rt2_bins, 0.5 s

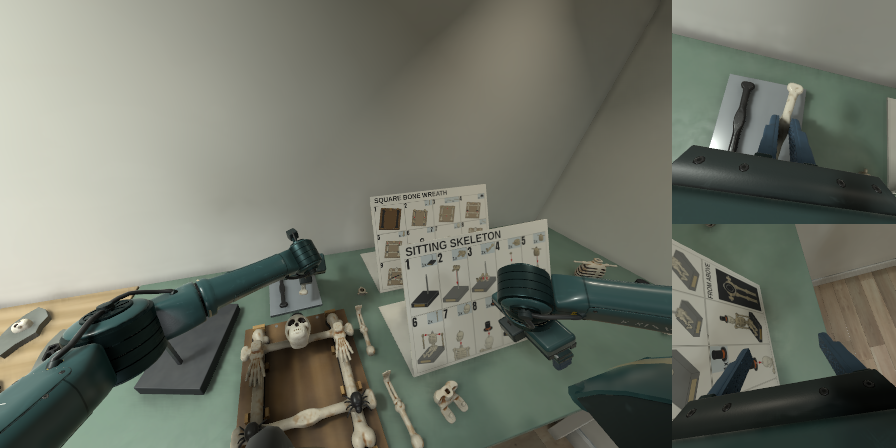R 261 -465 136, -2 -57 -82, -100 2 1, 92. L 612 -46 72, 58 0 -82, -1 -100 -1, 15. Base. Camera 116 -22 569, 81 -21 -55, -25 -97 0

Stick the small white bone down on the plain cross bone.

0 128 128 128 128 128 128 42 84 131 170 128 130 61 255 128 128 128
